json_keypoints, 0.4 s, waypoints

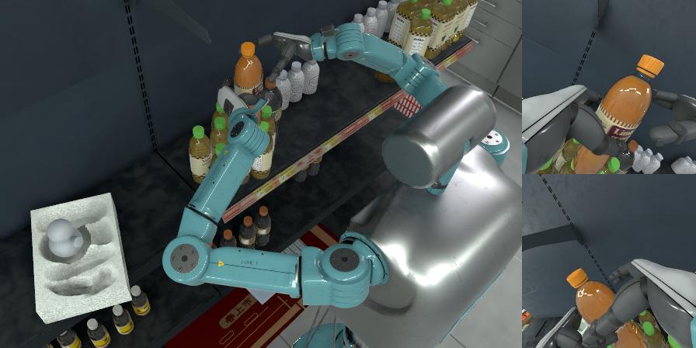R 523 31 433, 9 94 -34, 100 -9 0, 96, tips 15 -12 123, 21 106 124, 4 106 125. L 524 58 372, 32 -88 -34, -94 -34 0, 57, tips 14 -11 124, 20 -83 125, 4 -84 125. Camera -167 674 1197, 45 -44 -78, -67 -75 4
{"right": {"points": [512.5, -81.8, 473.4, 464.9, 35.9, 432.6, 580.4, 25.3, 432.4], "thumb": [15.1, -12.5, 122.9], "index": [20.9, 105.9, 123.8], "middle": [4.1, 105.9, 125.1]}, "left": {"points": [485.1, 164.0, 413.1, 487.5, 44.8, 372.2, 560.2, 71.4, 372.1], "thumb": [13.8, -11.1, 124.2], "index": [20.2, -82.9, 125.4], "middle": [3.6, -84.1, 125.4]}}

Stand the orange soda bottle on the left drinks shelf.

{"right": {"points": [505.4, -149.5, 498.2, 458.2, -31.7, 457.6, 573.7, -42.5, 457.5], "thumb": [15.3, -12.2, 122.6], "index": [21.1, 105.0, 123.9], "middle": [4.2, 106.1, 125.1]}, "left": {"points": [489.6, 213.5, 424.4, 499.0, 97.3, 382.2, 557.1, 118.5, 382.2], "thumb": [20.2, -38.2, 120.2], "index": [20.2, -65.4, 123.4], "middle": [4.3, -75.3, 123.7]}}
